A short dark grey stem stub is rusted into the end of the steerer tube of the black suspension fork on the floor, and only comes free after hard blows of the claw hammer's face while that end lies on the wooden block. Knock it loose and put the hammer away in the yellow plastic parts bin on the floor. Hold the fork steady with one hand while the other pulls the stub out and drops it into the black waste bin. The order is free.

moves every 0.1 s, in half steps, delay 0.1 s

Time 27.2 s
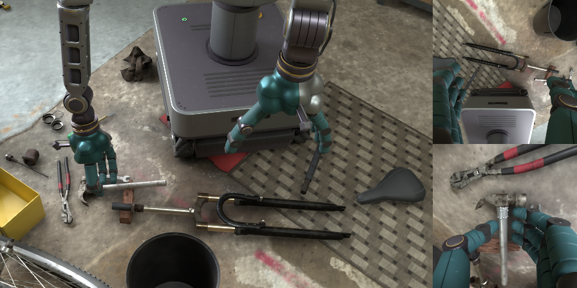C550 R424841486511597477500523597029t500470732i537530734m500527735r463529734e431652538 L555725446500600500402500480202t500620732i537383734m500383734r463383734e562538494

Rm500495500r500496501
Ri500496501m500495500r500495500
Ri500495500m500495500r500494500
Ri500495500m500495500r500494500
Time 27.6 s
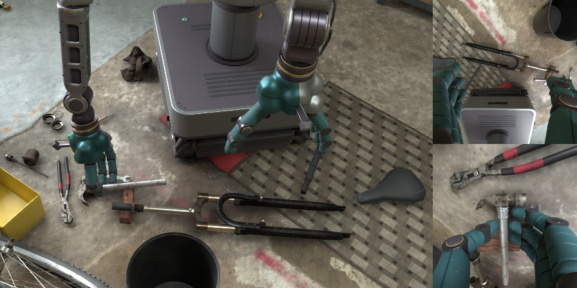C550 R424841486511597477500523597025t500469732i537527735m500522735r463524735e431651538 L555725446500600500402500480202t500620732i537383734m500383734r463383734e562538494

Ri500495500m500495500r500494500
Ri500496501m500499500r500494500
Ri500496501r500499500
Ri500495500r500500499
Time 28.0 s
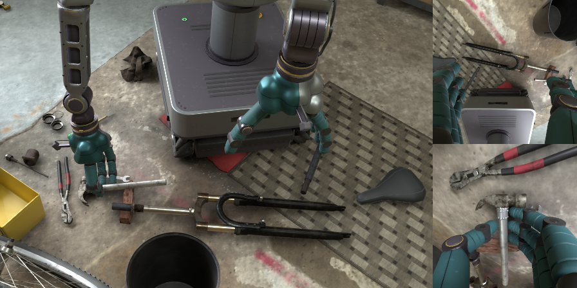C550 R424842486512597477500523597022t500468732i537522735m500518735r463518735e431652539 L555725446500600500402500480202t500620732i537383734m500383734r463383734e562538494

Ri500494500m500501500
Ri500494500
Ri500495500
Rt500504499i500498499m500497499r500498499
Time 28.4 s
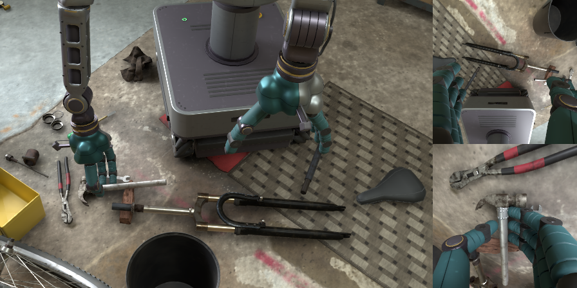C550 R424842486512597477500523597023t500468732i537517735m500519735r463519735e432652539 L555725446500600500402500480202t500620732i537383734m500383734r463383734e562538494

Rt500511496i500495497m500493497r500494498
Rt500518494i500492496m500490497r500491497
Rt500518493i500491496m500490496r500490496
Ri500490497
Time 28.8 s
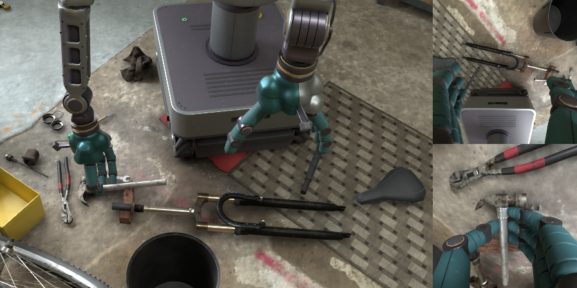C550 R424842486512596476500524597016t500472731i537516734m500517734r463518734e432653539 L555725446500600500402500480202t500620732i537383734m500383734r463383734e562537494

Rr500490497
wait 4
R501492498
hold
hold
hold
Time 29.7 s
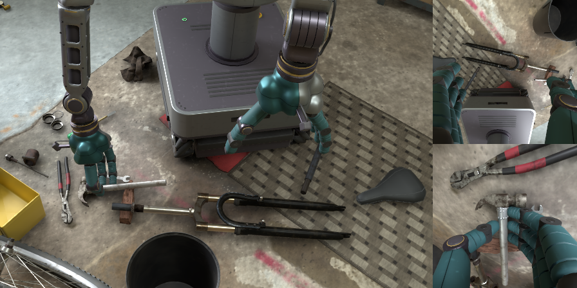C550 R424842486512596477500524597016t500472731i537516735m500517734r463517734e432652539 L555725446500600500402500480202t500620732i537383734m500383734r463383734e562537494

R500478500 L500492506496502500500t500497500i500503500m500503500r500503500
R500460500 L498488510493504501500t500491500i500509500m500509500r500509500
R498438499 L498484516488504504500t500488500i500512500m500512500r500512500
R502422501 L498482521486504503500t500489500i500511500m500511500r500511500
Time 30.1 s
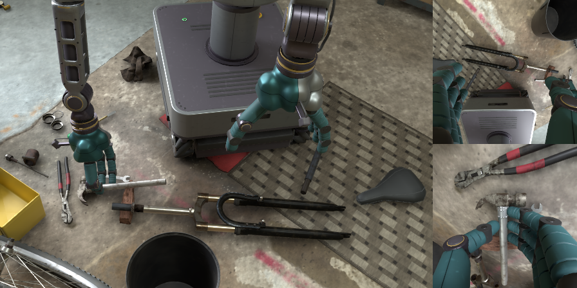C550 R424837486511596476500524597006t500479729i537512733m500513732r463514733e427649538 L555724447499600497402499482196t500614732i537390735m500390735r463390735e562536495

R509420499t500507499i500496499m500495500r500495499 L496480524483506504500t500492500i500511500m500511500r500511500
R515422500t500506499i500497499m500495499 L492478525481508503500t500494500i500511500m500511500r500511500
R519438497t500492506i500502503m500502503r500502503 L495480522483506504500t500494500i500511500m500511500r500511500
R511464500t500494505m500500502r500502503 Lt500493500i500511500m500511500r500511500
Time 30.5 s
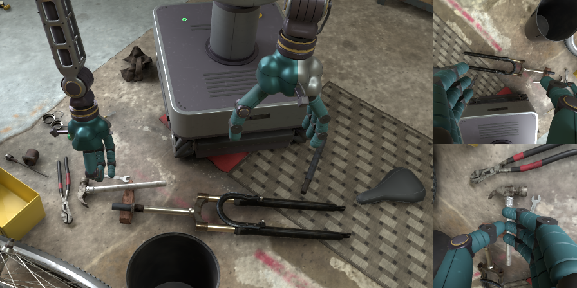C550 R426822485510597476500524597000t500486727i537505731m500510732r463507731e409633538 L554721451496599484401494487171t500603732i537404735m500404735r463404735e564528496

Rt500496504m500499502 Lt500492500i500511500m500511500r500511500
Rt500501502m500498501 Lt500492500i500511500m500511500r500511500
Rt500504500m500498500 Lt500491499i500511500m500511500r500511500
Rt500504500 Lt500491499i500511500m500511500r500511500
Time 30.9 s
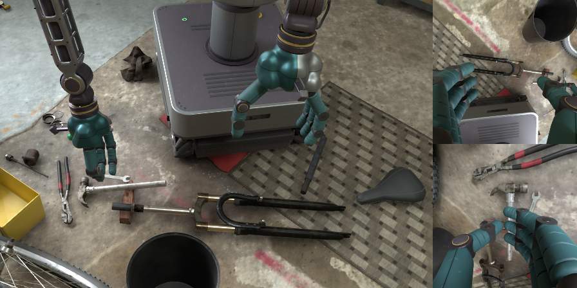C550 R427820485512597477500524597000t500482732i537509734m500510735r463509734e406629537 L553720452496598482401493488149t500595733i537417735m500417735r463417735e564527497

R500496500t500505500 Lt500491499i500512500m500512500r500512500
Lt500490500i500512500m500512500r500512500
R498498504t500498500i500506500m500505500r500506500 Lt500490500i500512500m500512500r500512500
R490506513t500492499i500512500m500508499r500512500 Lt500489500i500512500m500512500r500512500
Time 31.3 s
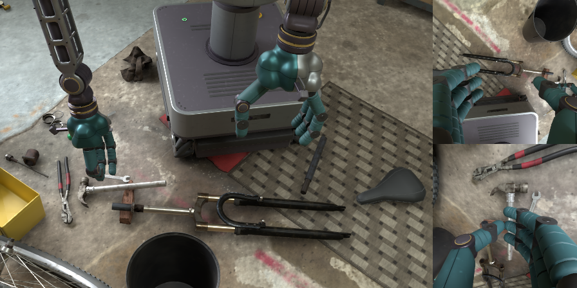C550 R427820485512596477500524597000t500485732i537509734m500510735r463509734e407629537 L553720452496598483401493487125t500584732i537431735m500431735r463431735e565527497

R482516523t500487499i500517500m500508499r500517500 Lt500489500i500512500m500512500r500512500
R479518526t500483500i500518501m500517500r500518501 Lt500489500i500512500m500512500r500512500
R484514524m500516501 Lt500489500i500512500m500512500r500512500
R488506513 Lt500488500i500512500m500512500r500512500
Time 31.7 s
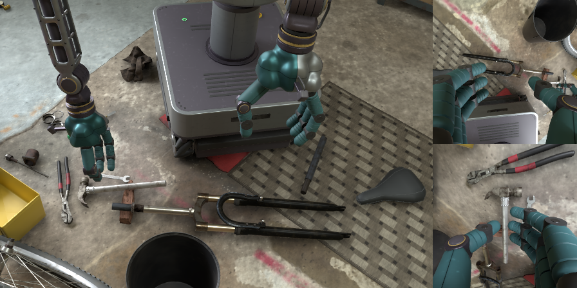C550 R423824489513596477500523597024t500471732i537527735m500523734r463527735e407632539 L553720452496598483401493487098t500572732i537445735m500445735r463445735e565527497

Rt500496500i500503500m500505500 Lt500488500i500512500m500512500r500512500
Lt500488500i500512500m500512500r500512500
Lt500488500i500512500m500512500r500512500
Lt500488500i500506500m500506500r500506500
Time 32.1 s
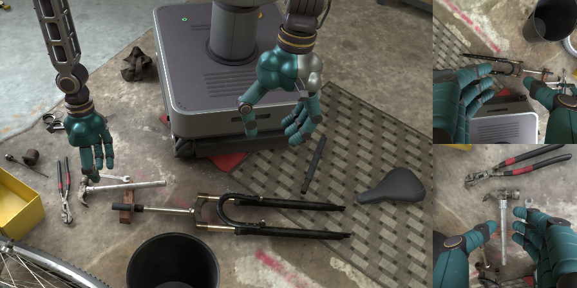C550 R422825490512596477500524597037t500466732i537532735m500531735r463531735e407633541 L554720452496598483401493487071t500559732i537460735m500460735r463460735e565527497

Lt500488500i500505500m500505500r500505500
Lt500488500
Lt500488500
Lt500498499i500502499m500502499r500502499
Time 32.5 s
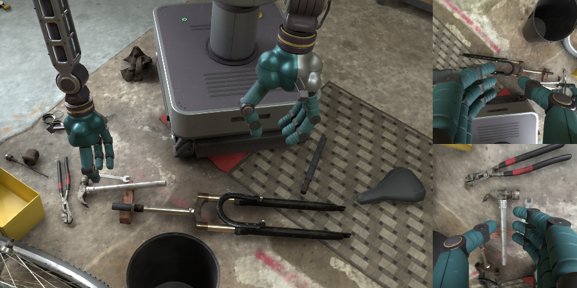C550 R422825490512596477500524597038t500466732i537532735m500531735r463531735e407633541 L553720452496598483401493487051t500545732i537466735m500466735r463466735e565527497

Lt500494498i500504499m500504499r500504499
R500498500 Lt500496500i500499500m500499500r500499500
Lt500495500i500501500m500501500r500501500
Lt500492498i500503499m500503499r500503499
Lt500498500i500499500m500499500r500499500
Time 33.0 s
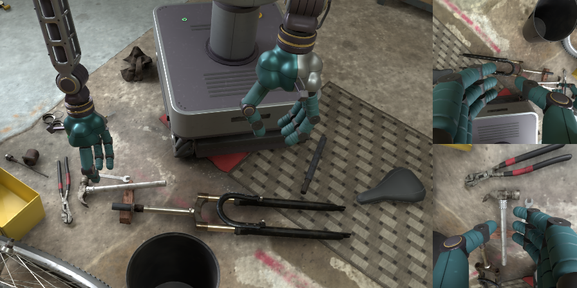C550 R422825490512596477500524597038t500466732i537532735m500531735r463531735e408634541 L553720452496598483401493487043t500538731i537467734m500467734r463467734e565527497

hold
R503506499497500501500
R507522494 Lt500501501
R513540488497498501500
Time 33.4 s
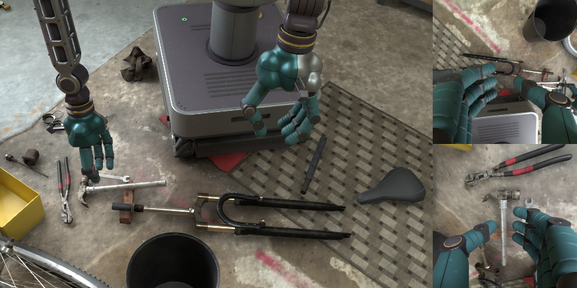C550 R422825490512596476500524597038t500466732i537532735m500531735r463531735e408634542 L553720452496598483401493487041t500536731i537467734m500467734r463467734e565527497

R514548482497498503500
R512550486498498506500
R507544488
R505536489
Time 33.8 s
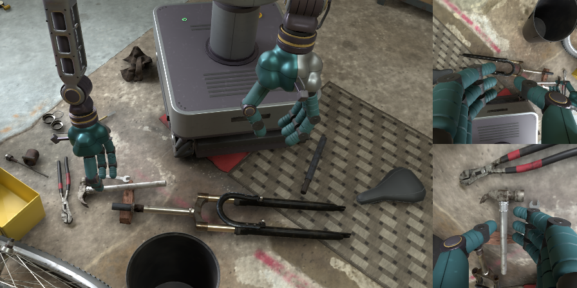C550 R425835487512596475498525597038t500466732i537532735m500531735r463532735e420645540 L553720452496598483401493487042t500537732i537467734m500467734r463467734e565527497

R503528493
R504516495
Ri500499500r500498499
Rt500505500i500497501m500495500r500494499
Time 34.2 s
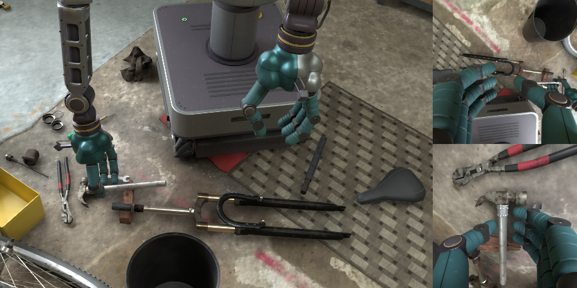C550 R426841485511596475498525597038t500466732i537530734m500531735r463532735e430652540 L554720452496598483401493487042t500537732i537467734m500467734r463467734e564527497

hold
Rm500495500r500495500
Rt500505500i500497501m500495500r500496500
Rt500499500i500496501m500495500r500496501
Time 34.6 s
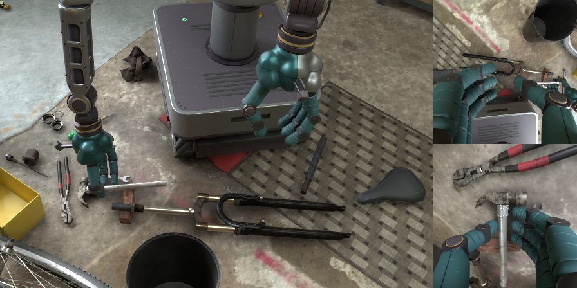C550 R425842485510596476498525597029t500469732i537528734m500527735r463526734e431652539 L554720452496598483401493487042t500537732i537467734m500467734r463467734e565527497

Rt500499500m500495500r500496500
Ri500496500m500495500r500495500
Ri500496500m500495500r500494500
Ri500496500m500495500
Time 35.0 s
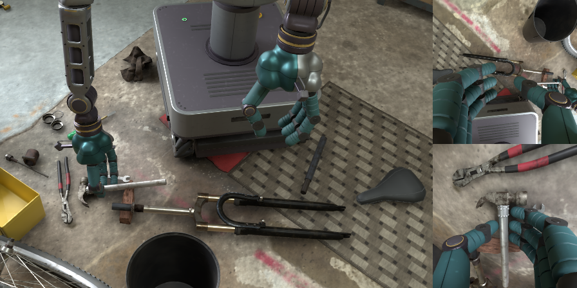C550 R425842485509596475498525597024t500469732i537525734m500521735r463522735e431652539 L554720452496598483401493487042t500537732i537467734m500467734r463467734e565527497

Ri500496501m500495500r500501500
Ri500496501m500500499
Ri500496500m500501499
Ri500495500
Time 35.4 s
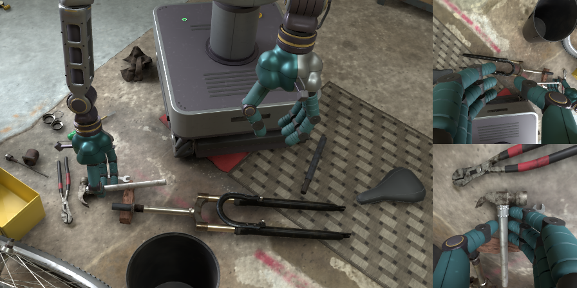C550 R425842485510596475498525597021t500469732i537521734m500518735r463520735e431652539 L554720452496598483401493487042t500537732i537467734m500467734r463467734e565527497

Ri500495500
R501496498t500502499i500499500m500499500r500498499
Rt500508497i500497498m500496498r500495498
Rt500515495i500494497m500492498r500492497
Rt500518494i500491497m500490497r500490497
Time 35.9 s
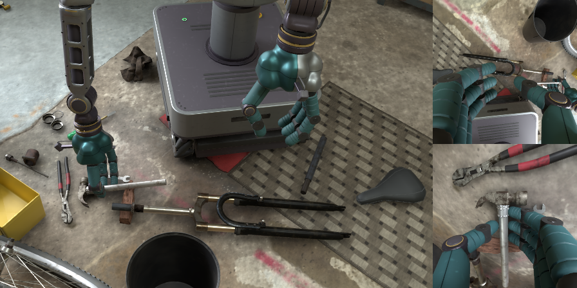C550 R426842485510596475498525597020t500471731i537518734m500519734r463520734e431652540 L553720452496598483401493487042t500537732i537467734m500467734r463467734e565527497

Ri500491497
Rr500490497
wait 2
R500492500
R500488500
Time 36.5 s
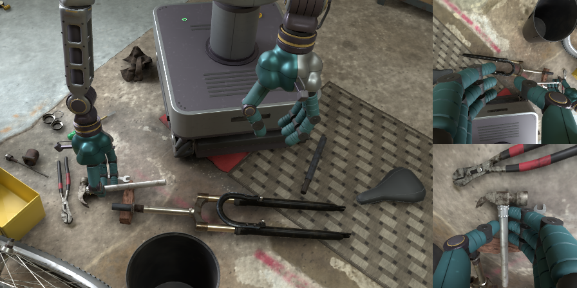C550 R426842485510596475498525597016t500474731i537518734m500518734r463519734e432653540 L553720452496598483401493487042t500537732i537467734m500467734r463467734e565527497

R500484500
R500480500
R500474500
R502470501
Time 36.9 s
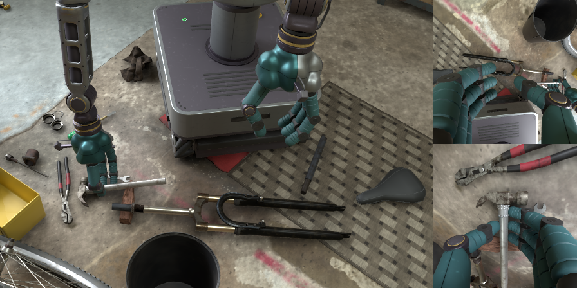C550 R426840485510596475498526597016t500474731i537518734m500518734r463518734e429651539 L553720452496598483401493487042t500537732i537467734m500467734r463467734e565527497

R497466501
R499462502
R499462502
R500466500
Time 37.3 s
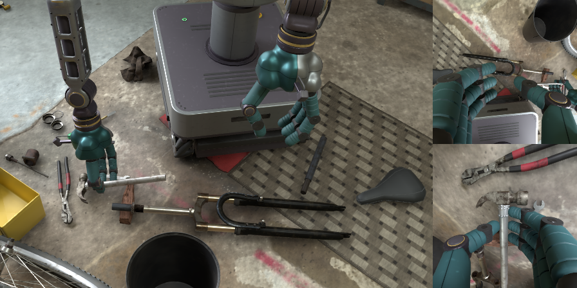C550 R426835485510596475498525597016t500474731i537518734m500518734r463518734e421645539 L553720452496598483401493487042t500537732i537467734m500467734r463467734e565527497

R500478500
hold
hold
hold
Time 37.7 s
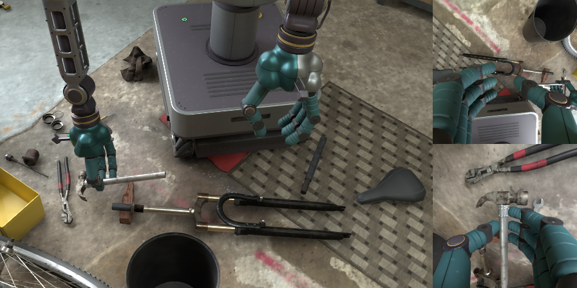C550 R426832485511596475498525597016t500474731i537518734m500518734r463518734e417641539 L553720452496598483401493487042t500537732i537467734m500467734r463467734e565527497

hold
R507476499i500489496m500490496 L500494506496502500500
R514458497 L498490510491504501500
R520440493 L498484516488504504500
R525432493 L497482518485504505500
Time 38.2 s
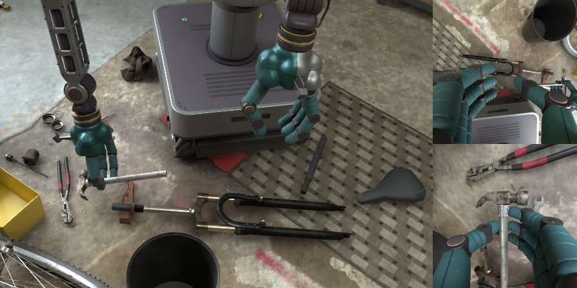C550 R427829485510596475498525597016t500474731i537518734m500518734r463518734e413638540 L553719453495598480401493489042t500537732i537467734m500467734r463467734e564526497

R530422491 L497482523483506504500
R532418491499498497500 L495480524481508503500
R532418491 L494476526481508505500
R533420494498500495500 L494478526481508505500
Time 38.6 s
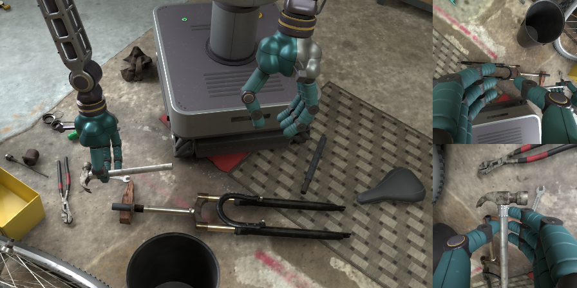C550 R432815483509596475498526597016t500474731i537518734m500518734r463518734e403627540 L552716456492595469401490494042t500537732i537467734m500467734r463467734e566523498

R535420493499502493500 L494480526481508505500
R535424495499502491500 L494480526479508504500
R538426492496502488500 L496478526479508504500e493514497
R539430494496504488500 L496480526481506505500
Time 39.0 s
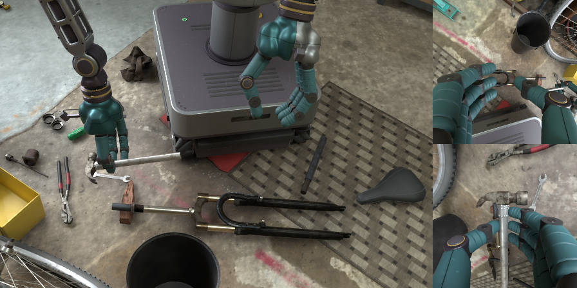C550 R439800482512596474499526596016t500474731i537518734m500518734r463518734e395616541 L551712460487589456401487502042t500537732i537467734m500467734r463467734e568523497

R538432496495504485500 L494480526481506505500
R542434493495504481500 L494480526479508504500
R542438498494506478500 L494480526479508504500
R545438497493508475500 L494480526479508504500
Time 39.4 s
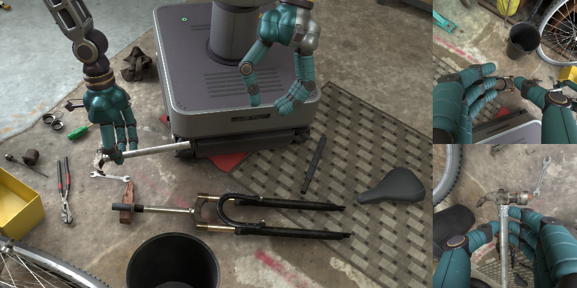C550 R447787481520594471505528596016t500474731i537518734m500518734r463518734e389609545 L549707465482582445402485509042t500537732i537467734m500467734r463467734e567526497

R546442499491508475500 L494482526479508504500
R546444497492508473500 L495480524478508506500
R548446500492510473500 L495480524478508506500e494552489
R546444497490510472500 L495480524478508506500
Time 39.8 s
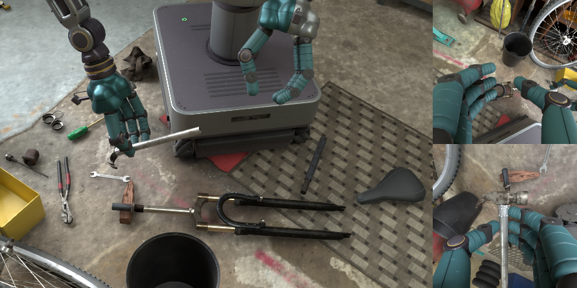C550 R457776480534588466516531594016t500474731i537518735m500518734r463518734e384607554 L548703469477573435403484517042t500537732i537467734m500467734r463467734e566533495

R549446503490510472500 L494482526479508504500
R548446500490510472500 L496482524479508504500
R549446501492510473500 L495482524478508506500
R548446498492510473500 L495482522476508505500
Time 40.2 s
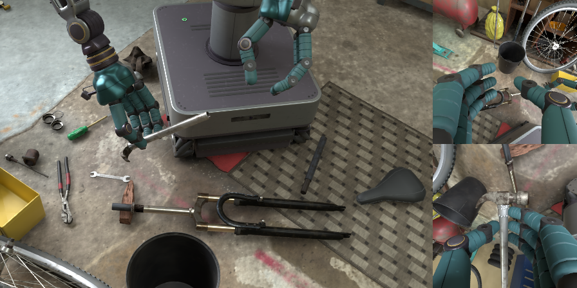C550 R467766479547578458529531591016t500474731i537518735m500518734r463518734e382609566 L546699474471563428404484524042t500537732i537467734m500467734r463467734e565542493

R548446500492508473500 L495482524476508505500e492574494
R549446501490508472500 L496482524476508505500e489572495
R549446501490510472500 L494482526478508506500e492576499
R549446501490510472500 L495484524478508506500e493576501
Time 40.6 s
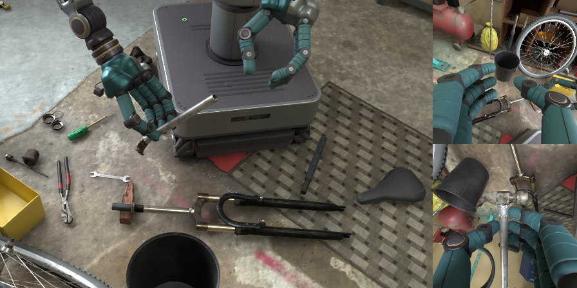C550 R477755479557566451540529587016t500474731i537518735m500518734r463518734e382612576 L545694478465551421406486532042t500537732i537467734m500467734r463467734e564554492

R548446498492510473500 L495484524478508506500e494578504
R550446499492510473500 L495482522476508505500
R552446500492510473500e522538546 L495480524476508505500e516572502
R549450503492510473500e524542547 L495484524478508506500e553568498
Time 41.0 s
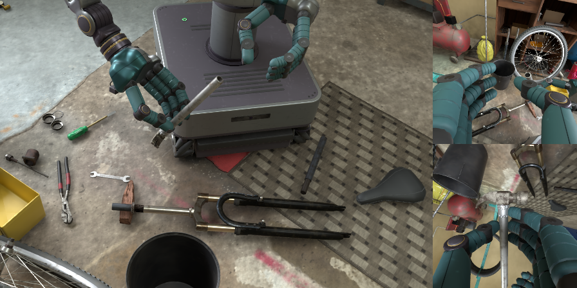C550 R488745478565552444552525582016t500474731i537518734m500518734r463518734e383618585 L543691482459538417409488539042t500537732i537467734m500467734r463467734e562567492

R545452501491508475500e525538540 L498486521480506507500e609560493
R539458499491508479500 L498488516482506506500e638554496
R538458498493508480500 L498486516482508506500e639550503
R543454500492508477500 L496484520481510505500e625550510
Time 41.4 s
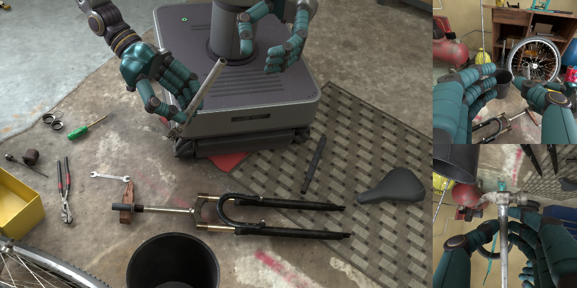C550 R497736478568537437561519577016t500474731i537518734m500518734r463518734e388625594 L542687486456526414410492543042t500537732i537467734m500467734r463467734e580578492

R548450500491508475500 L496482520481512505500e612548518
R551448502492510473500 L496484520482512506500e591544520
R549450501494510474500 L496486520482512506500e572538519
R546454499492508477500 L497488518484510507500e557536519
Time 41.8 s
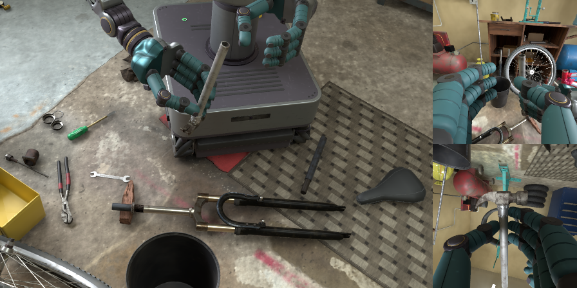C550 R506726477569522432568512573016t500474731i537518734m500518734r463518734e394633601 L541683490452514414413496548042t500537732i537467734m500467734r463467734e602587494

R539456499493506480500 L498488516485508505500e545530516
R535462499494506482500 L497490514488508504500e533524514
R532468502495506485500e521522502 L497490512488508502500e528518511
R525472502495504487500e515516491 L498490510490506503500e526514511
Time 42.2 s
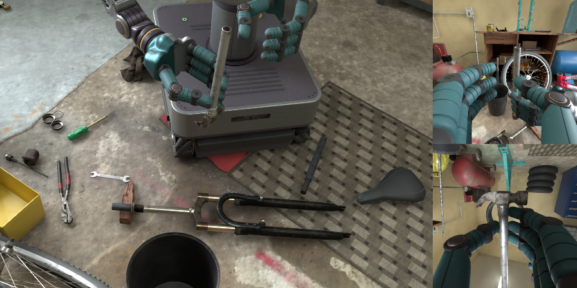C550 R514718477568510427573504568016t500474731i537518734m500518734r463518734e400640607 L540681493447505415415499553042t500537732i537467734m500467734r463467734e612593498

R519478501496502490500e508510486 L500492506e522512509
L500496504497502503500e513508505
R504492502
L501498503
